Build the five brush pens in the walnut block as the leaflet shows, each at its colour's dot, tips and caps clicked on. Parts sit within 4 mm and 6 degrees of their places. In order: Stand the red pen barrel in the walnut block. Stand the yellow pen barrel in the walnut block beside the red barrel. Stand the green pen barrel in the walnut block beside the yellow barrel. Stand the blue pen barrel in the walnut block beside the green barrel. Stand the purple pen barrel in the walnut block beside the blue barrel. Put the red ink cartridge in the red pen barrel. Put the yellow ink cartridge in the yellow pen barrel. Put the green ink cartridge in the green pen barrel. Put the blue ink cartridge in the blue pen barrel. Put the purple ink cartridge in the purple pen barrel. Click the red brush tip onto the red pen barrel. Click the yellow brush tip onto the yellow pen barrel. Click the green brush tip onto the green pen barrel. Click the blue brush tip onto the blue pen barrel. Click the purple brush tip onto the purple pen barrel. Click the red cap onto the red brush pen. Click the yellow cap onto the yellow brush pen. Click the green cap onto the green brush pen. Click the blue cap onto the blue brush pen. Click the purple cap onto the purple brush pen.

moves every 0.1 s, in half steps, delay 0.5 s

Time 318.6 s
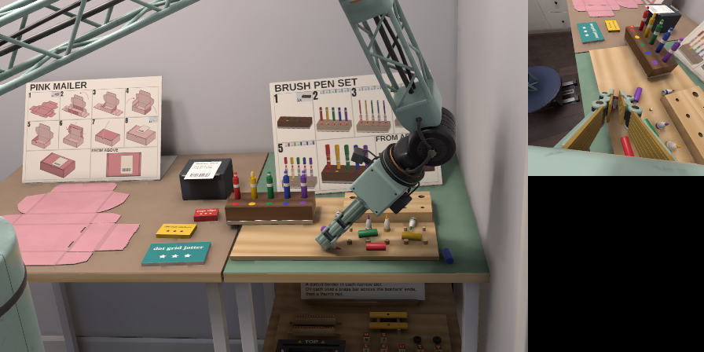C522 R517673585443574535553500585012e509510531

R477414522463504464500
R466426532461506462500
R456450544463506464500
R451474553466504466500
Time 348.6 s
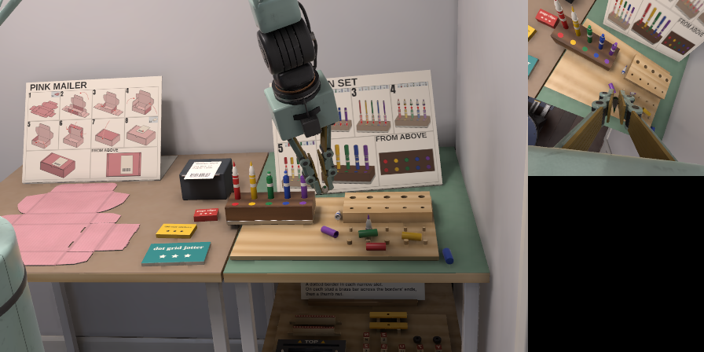C522 R513643594519595527596476517012e464454545

R464500566461524497500
R463502563465526502500
R462502562469528506500
R462502559473530511500
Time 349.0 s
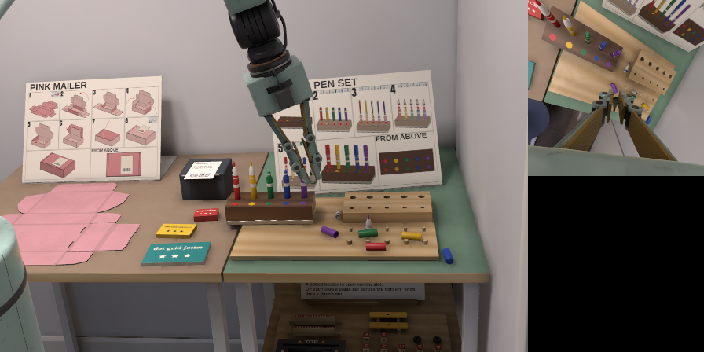C522 R508642605526597499595474515012e451456560

R463504557476530514500
R464506556479530519500
R467504553482528522500
R470506548485526524500
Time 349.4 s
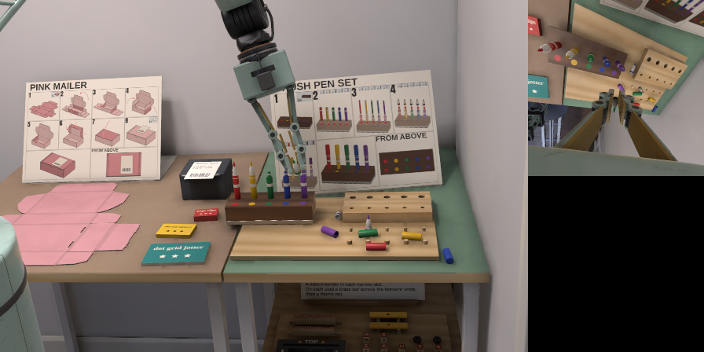C522 R500642618523592470597477504012e442469580

R474510541488522524500
R480514530492516519500
R489516517497510513500
R496516507499506507500
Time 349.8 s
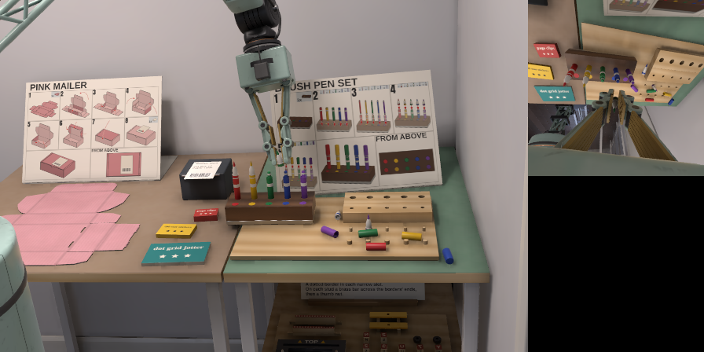C522 R492642631503587451598488485012e443492594

R500512503
R500508500
R500502500
R500502500
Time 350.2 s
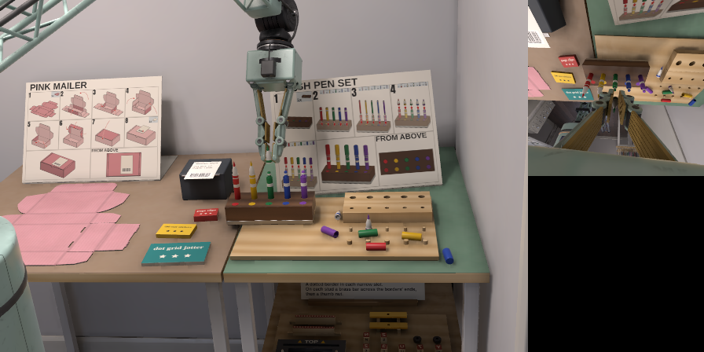C522 R487644637487583446597499475012e448508599

hold
hold
hold
hold
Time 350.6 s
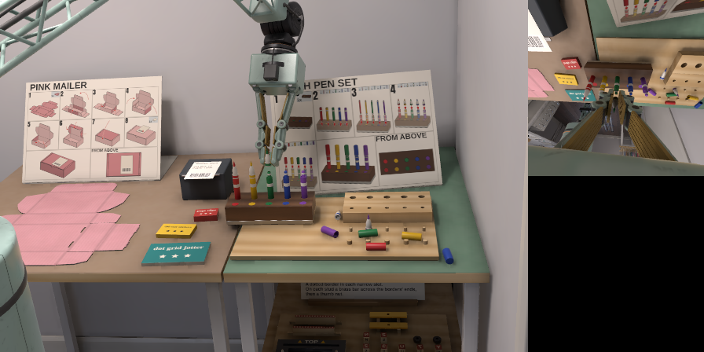C522 R487645637485583446596500473012e449510599

hold
R500502500
R500506500502500501500
R503510500
R503512500503500503500
R501512498
R501512498
R500512500
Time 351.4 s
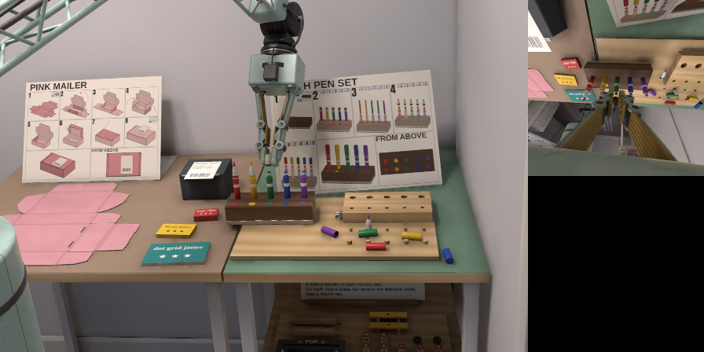C522 R487646637485583446596500473012e449510599

R500512500
R500512500
R500512500
R500514500
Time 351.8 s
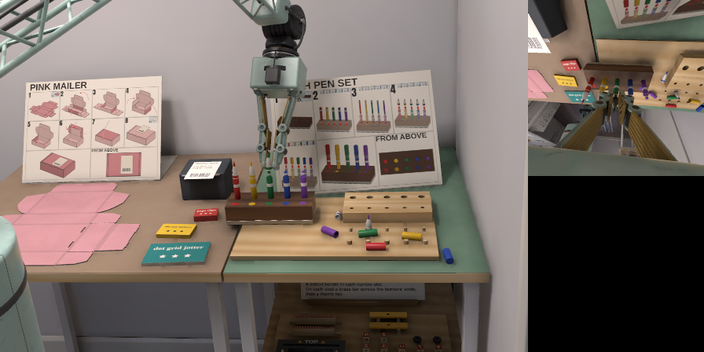C522 R488648637484583447596502473012e450512599

R500512500
R500512500
R500514500
R498516499501500498500
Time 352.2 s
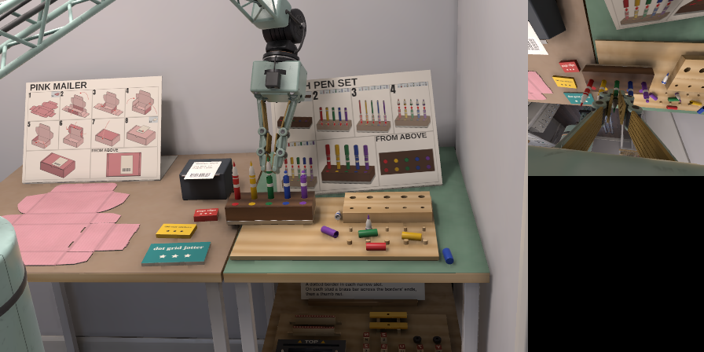C522 R488650637484583447596502473012e450513599

hold
hold
hold
R501506498
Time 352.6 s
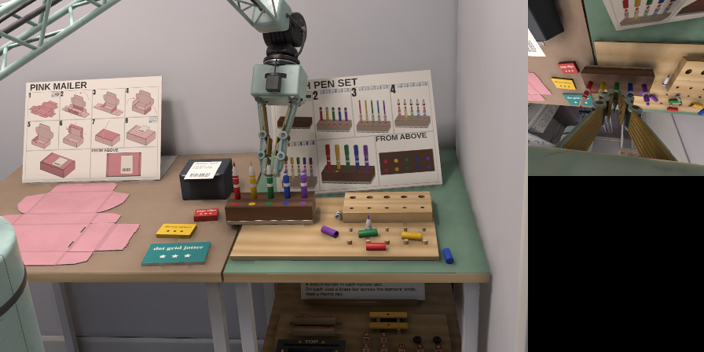C522 R488652637484583447596502473012e450515600

R501502498503500500510
R500500497503500500507
hold
hold
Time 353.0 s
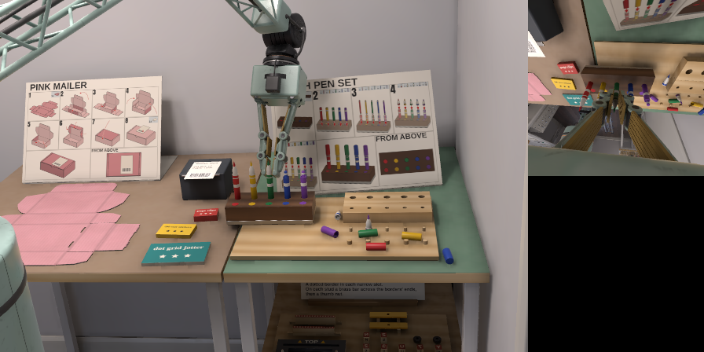C522 R488652638484583446596501473012e450515600

R502500501500500500500
hold
R500500500
hold
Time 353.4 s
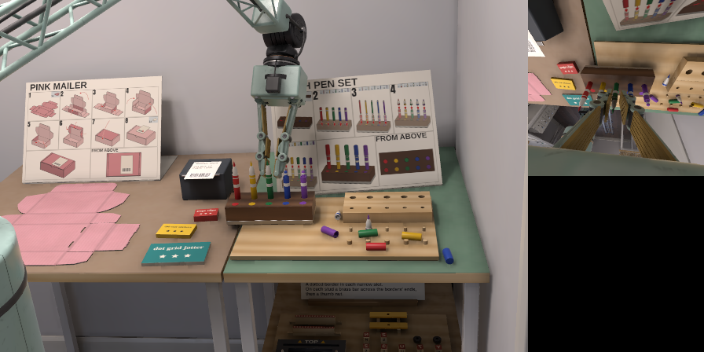C522 R488653637484583447596502473019e450514600

hold
R502490504
R502476507
R504456511501504498500
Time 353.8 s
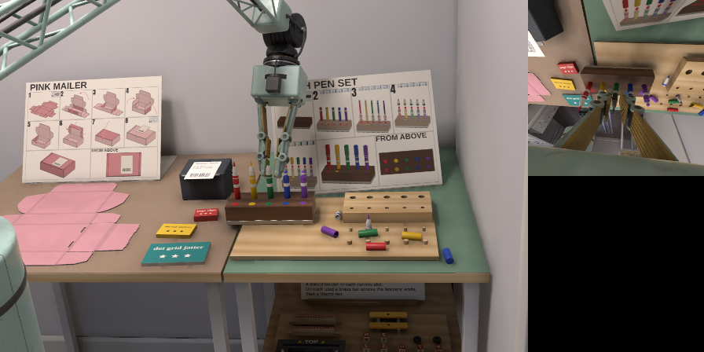C522 R488653637484583447596502473019e450514600

R508444512501510496531
R518444507504520493500
R528456497506532489500
R541476485509542486500
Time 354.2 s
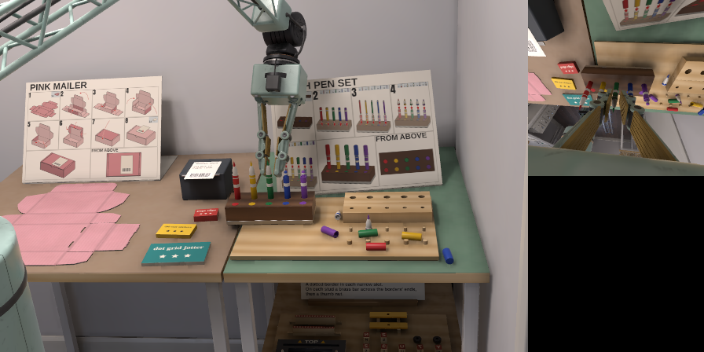C522 R488650638484583447596502473019e450513599

R552490478508548484500
R556498473510550482500
R559500473510550482500
R559498473512548482500
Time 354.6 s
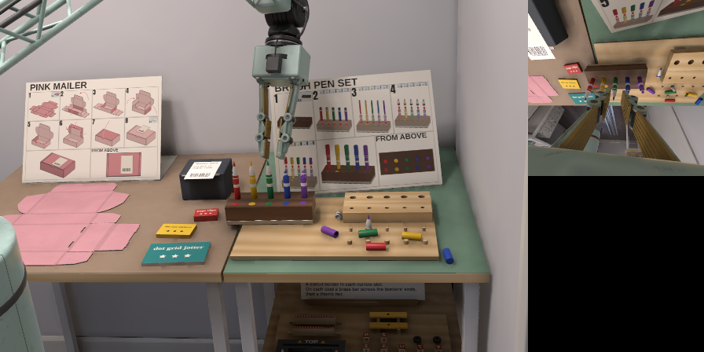C522 R491640639482586452592497461042e452505596

R559500476511548481500
R553506477511548481500
R546516479511548481500
R537536484511548481500
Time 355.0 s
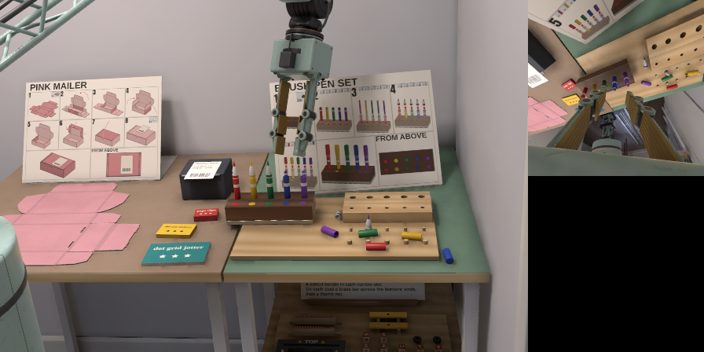C522 R501639635479590462575490435050e458500589

R527546489511550481500
R519558493511548481500
R518560491512548479500
R516560493511548478500
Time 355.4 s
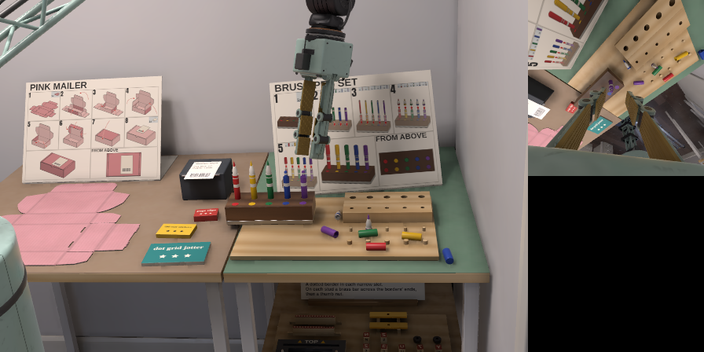C522 R513640629480595478542488410050e466491577

R516560493509548479500
R514558496510542482500
R512554495510534485500
R505540497506520489500
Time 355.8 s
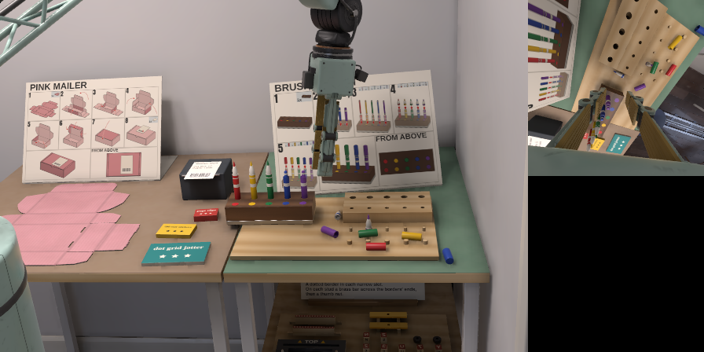C522 R518651627487599490507491401050e469488573

R501528498504510493500
R500516500
R500508500
hold
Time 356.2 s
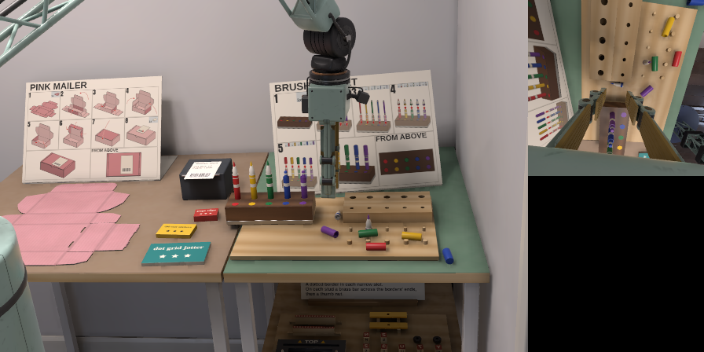C522 R521662626496600498478497402050e470489572

hold
hold
hold
hold
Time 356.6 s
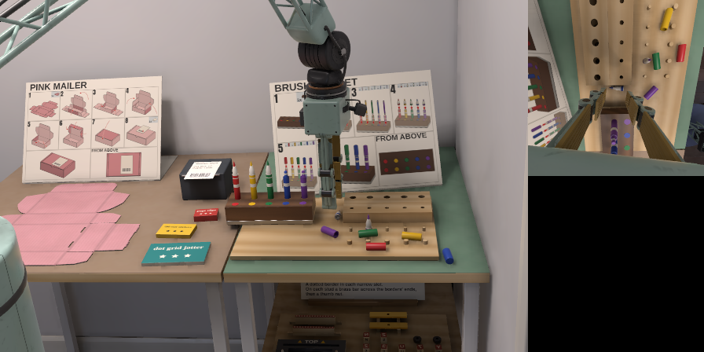C522 R522667626500600500471500404050e470491573

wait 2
R500506500500504500500
R499514502500506500500
R499526502500506500500
R499530502500504500500
R500528500
R500522500
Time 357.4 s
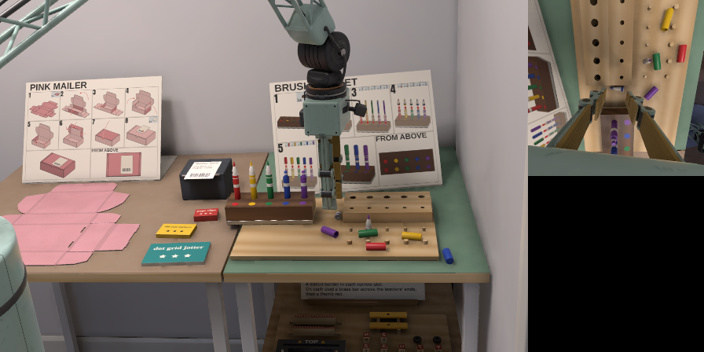C522 R522668626500600500470500405050e470491573

R500514500
R500508500
hold
hold
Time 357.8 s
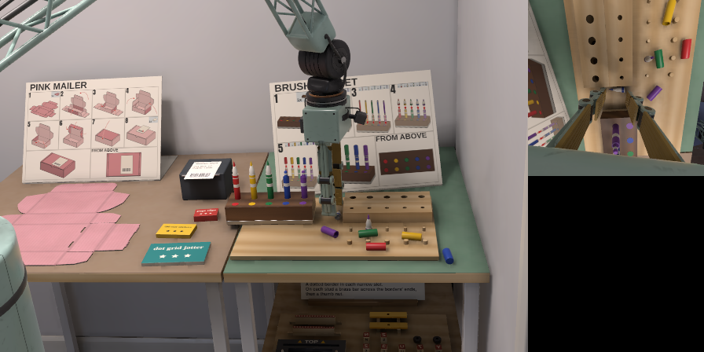C522 R522673626500600500467500405050e472495574

R498500499500500500489
hold
R500500500
hold
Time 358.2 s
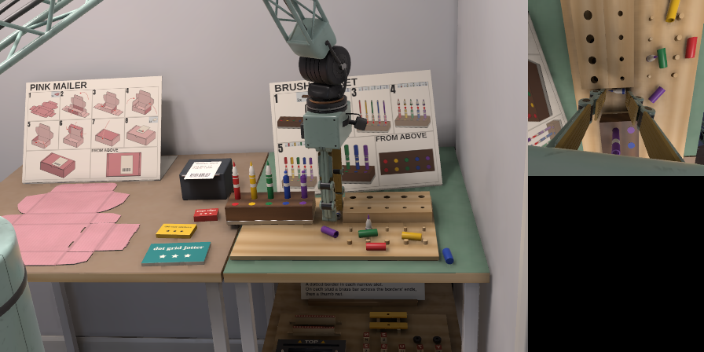C522 R522675626500600500467500405050e472497575

hold
hold
R500490500
R498478499
R496456492500496500500
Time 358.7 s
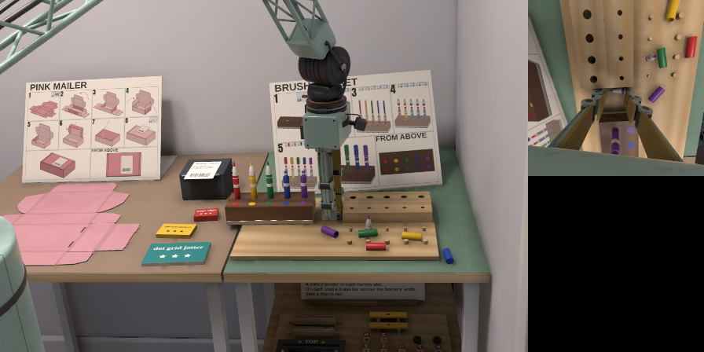C522 R521675626500600500467500405042e472497575

R491442482500490500500
R476442460500484500500
R463456435499478502500
R451478415499476502500
R447496404499476502500
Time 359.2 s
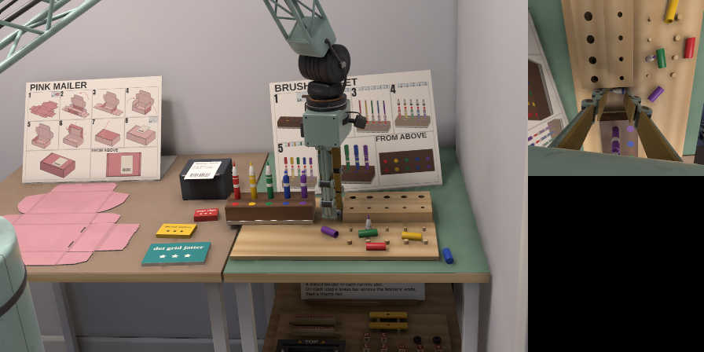C522 R521672626500600500468500405042e471493574

R447518407497476503500
R454536423497476503500
R470554449495480503500
R481558469496486502500
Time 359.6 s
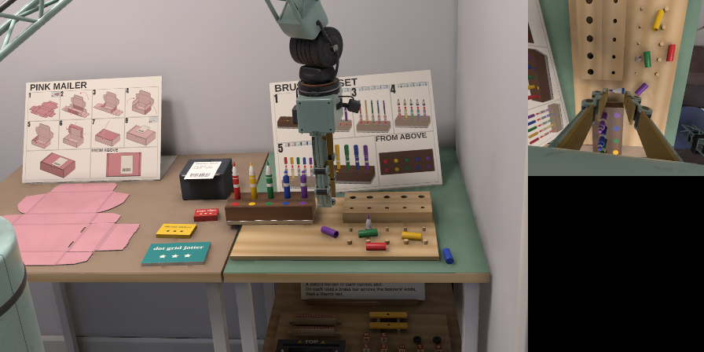C522 R516662616501600501480501402042e468479567

R493546486
R497528495
R500512500
R502508501499500502507
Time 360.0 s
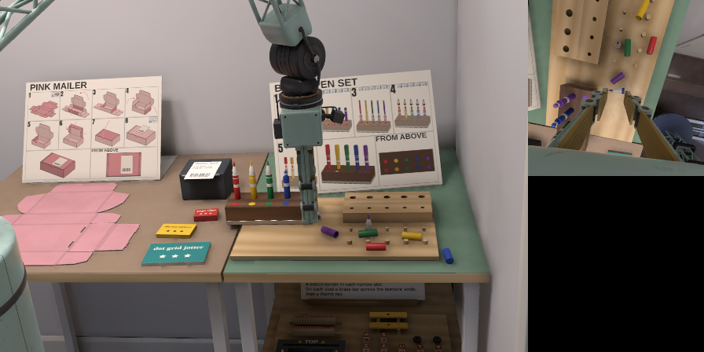C522 R507665600501600502495502400042e468475563

hold
R500500500
hold
hold
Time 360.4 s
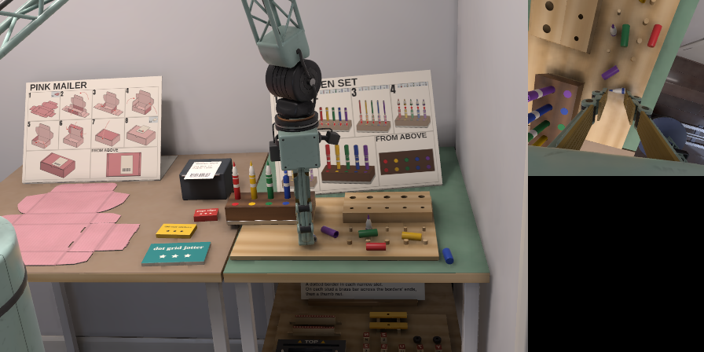C522 R504674596500600501501501400042e471481565

hold
R500490500
R500482500498502499474
R500474500498508496500
R500476500495516493500
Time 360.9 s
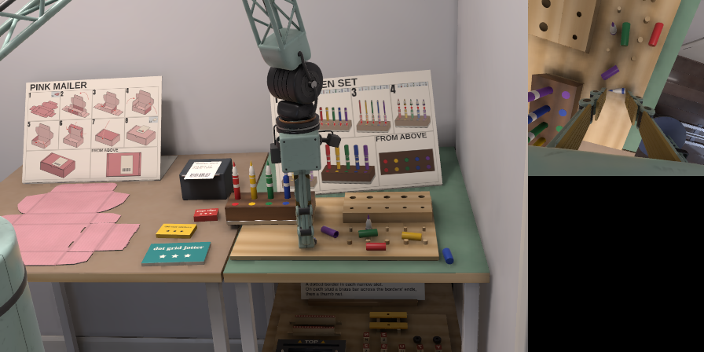C522 R504675596500600500501500400049e472482565

R501480498492526491500
R503488500489532491500
R503492500488534490500
R506494499487536487500
R504492498486540483500
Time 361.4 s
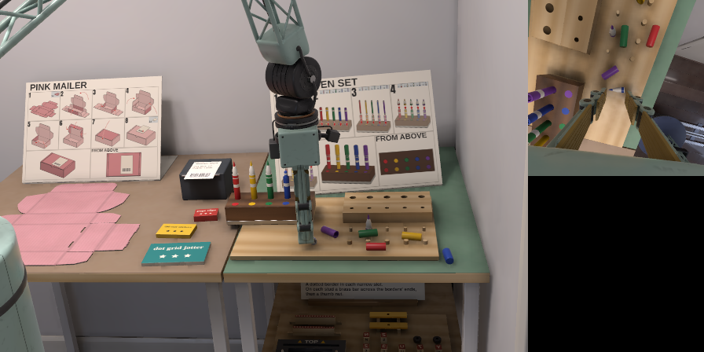C522 R504672596501600500499500400042e470479565

R506492499484546482500
R506492499484548482500
R506490499484548482500
R506490499483548480500
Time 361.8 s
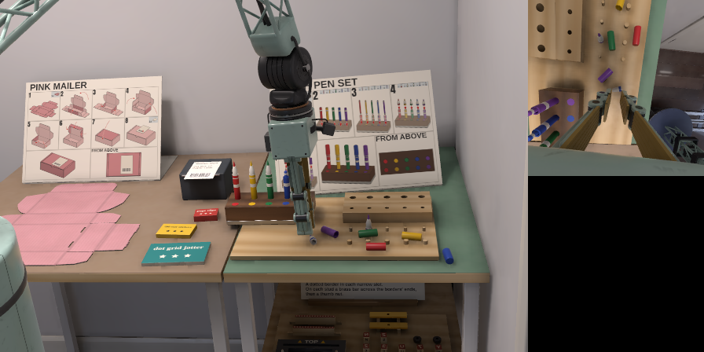C522 R505669596506600493478494403023e466477567

R506492499483550480500
R504494498481550482500
R504492498483548483500
R504492498484548482500
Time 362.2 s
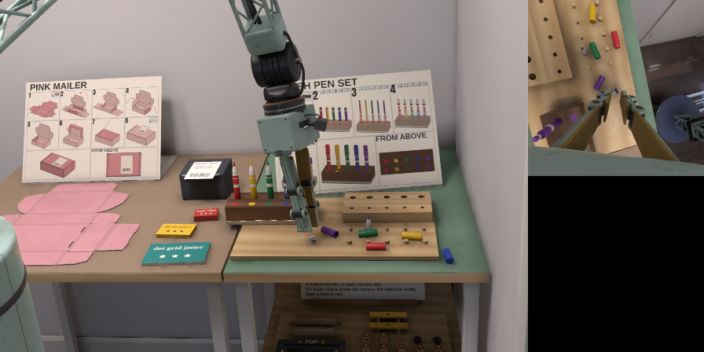C522 R506667595513597479445490417023e460480574

R504492498484548482500
R503496500483546483500
R503502500486540486500
R501508498490528490500
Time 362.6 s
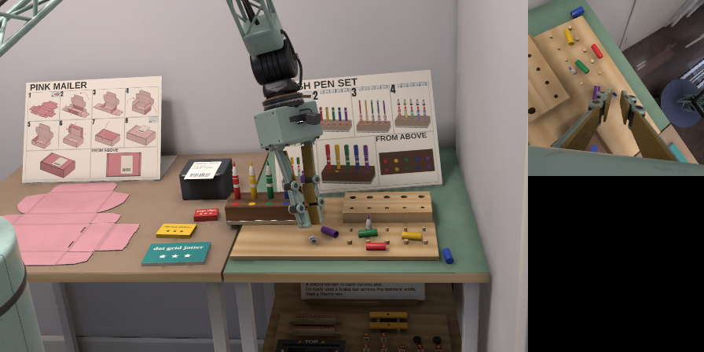C522 R507665595514593466421490440023e458484579

R500512497494516495500
R500514500497506497500
R500510500
hold
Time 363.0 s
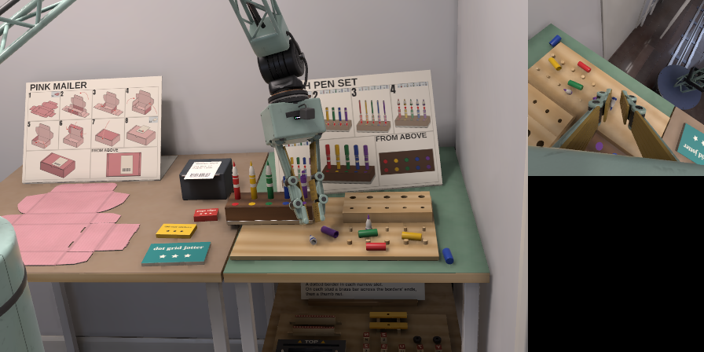C522 R508664595510586450403497475023e459494585

R500502500
hold
hold
hold
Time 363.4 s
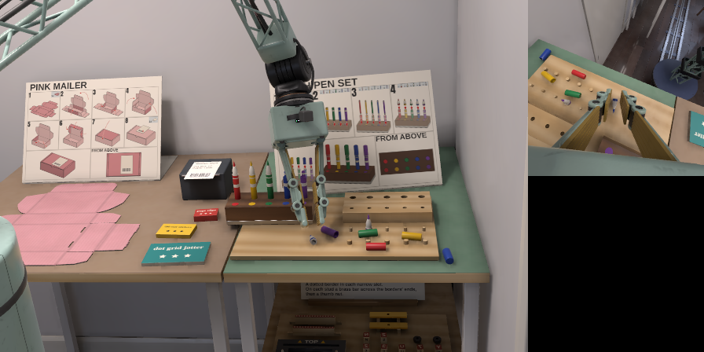C522 R508666595507584446401500486023e460499586

hold
hold
hold
R500508500
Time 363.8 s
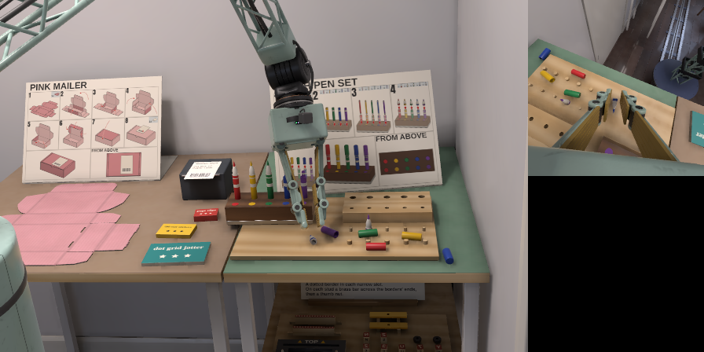C522 R508666595508584446401500485023e460499586

R500516500
R501526498
R501530498
R500528500
R500520500501502498500
R500512500
R500506500500500500500
R500504500
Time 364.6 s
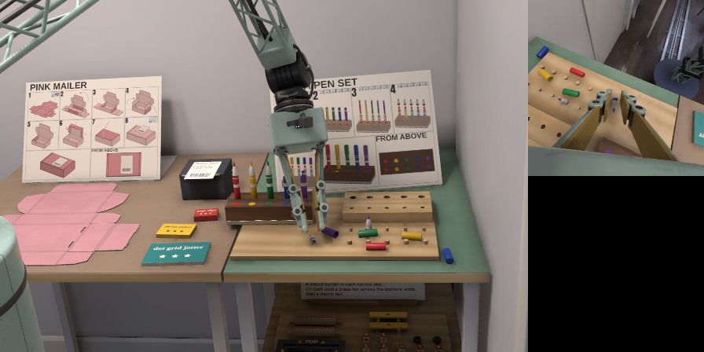C522 R508669595508584446401500485023e461501587

hold
hold
R500500500500500500477
hold
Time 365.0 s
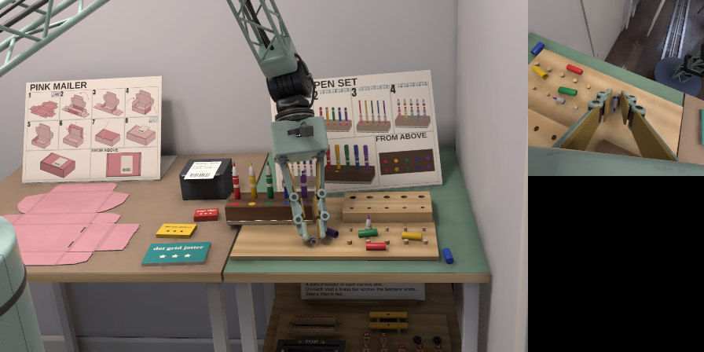C522 R508674594508584446401500486023e462505588

hold
hold
hold
hold
hold
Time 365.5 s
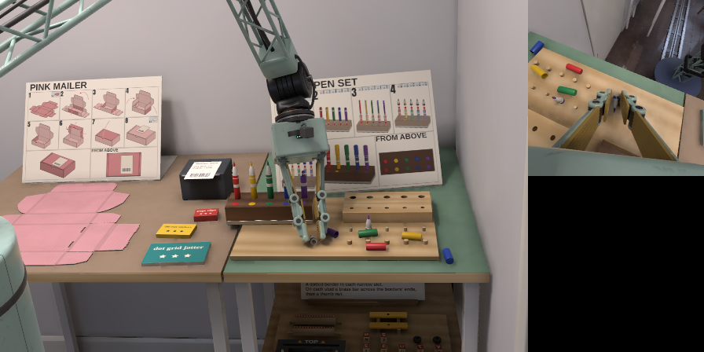C522 R508674594508584446401500486023e462505588

hold
R500490500
R500478500503500500500
R497460503512500502500
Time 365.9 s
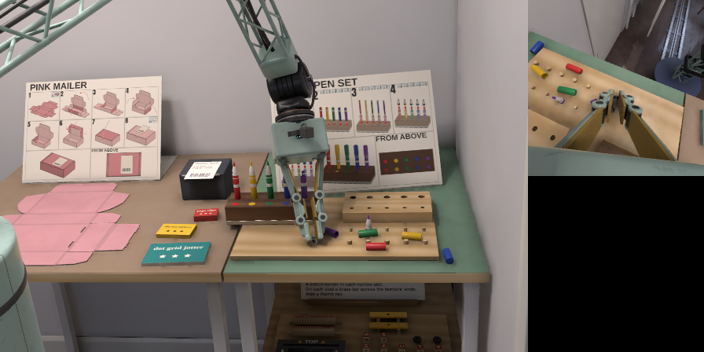C522 R508674594508584446401500486012e462505588

R496450505520500504500
R495446509535502508500
R493446512546502510500
R493446512554502511500
R493446512555502512500
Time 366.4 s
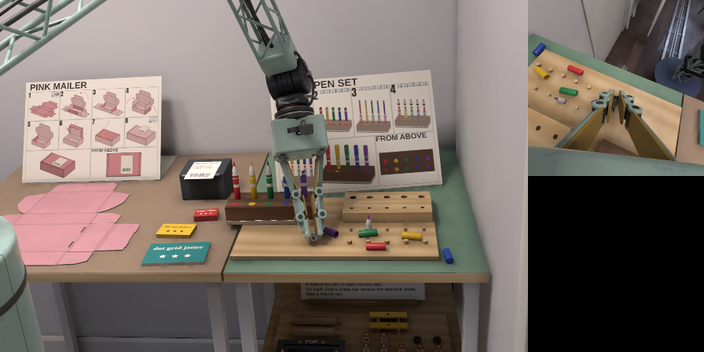C522 R508670595508585448401500485012e461500586

R495450512551502511500
R500456510544502510500
R501462508536502509500
R501468506532500508500
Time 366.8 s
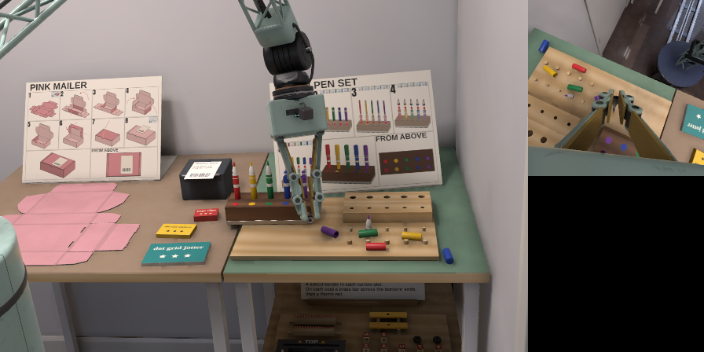C522 R507661597506595469401501485012e461484577

R501472506529500506500
R499476507527500505500
R498482509523500506500
R497490513523500506500
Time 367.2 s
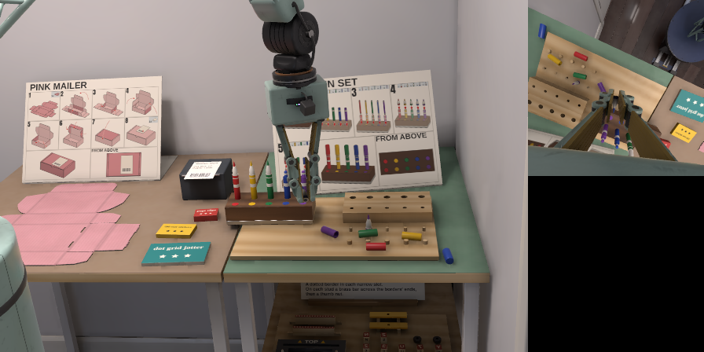C522 R506651599501600500401501486012e462465560

R496494517522500505500
R495498519523500504500
R491500521525500505500
R491500524526500506500
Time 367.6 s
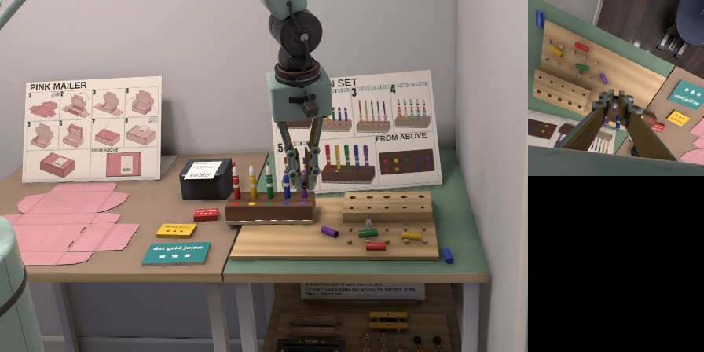C522 R505645600498598520401501486012e465458548

R490500528529500506500
R488502534533500507500
R487502541540500508500
R487500547548500508500
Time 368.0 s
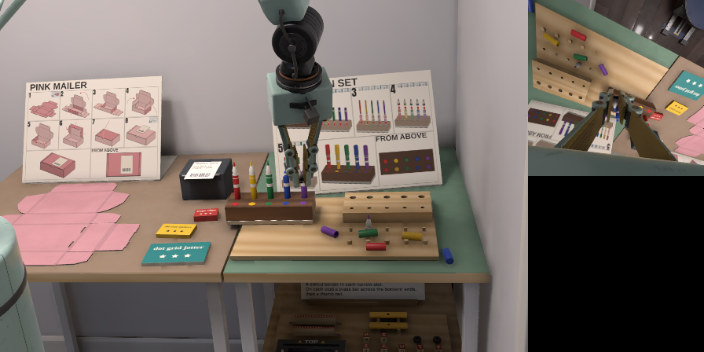C522 R504644604496594534401501487012e468458545

R485498553555500506500
R487498557559502507500
R489500551557502506500
R491506542550500505500
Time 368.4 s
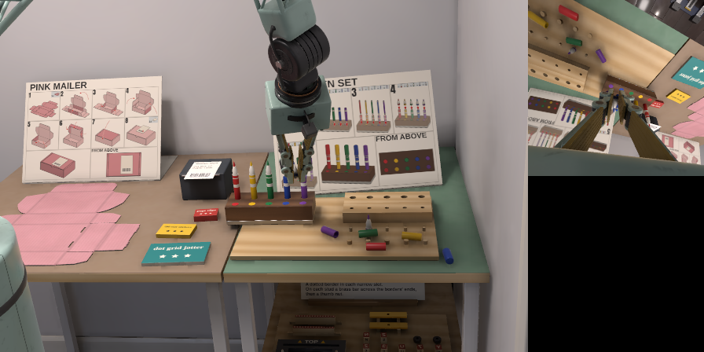C522 R501645610492585552401499487012e474462542

R494510529540500505500
R497514516526502503500
R499512507
R500510503504500501500
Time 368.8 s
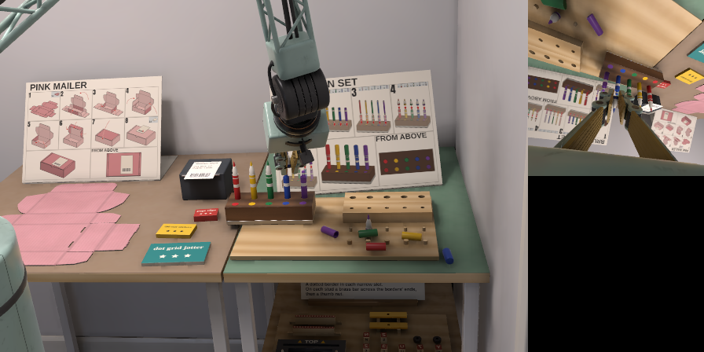C522 R498644621490562578401500487012e485476542

R500508500502500501500
R500504500
hold
hold
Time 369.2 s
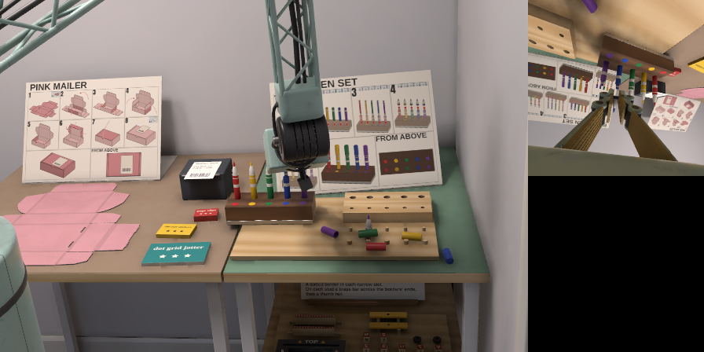C522 R497646625490547588401501488012e493489543

hold
hold
hold
hold
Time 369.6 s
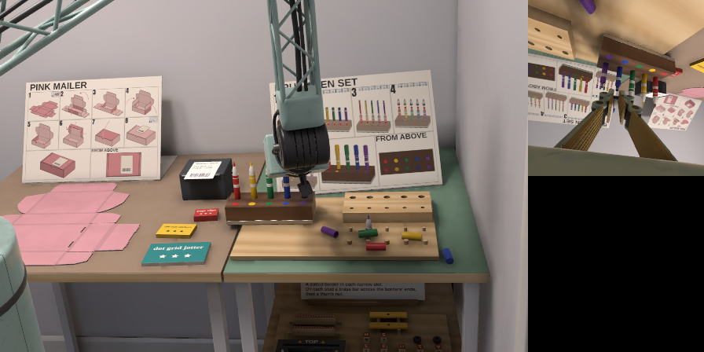C522 R497647625489546588401500488012e494491543

R500502500
R500508500503500500500
R500512500504500498500
R499512502505500497500
R497512500504500498500
R498512499
R500512500
R500512500
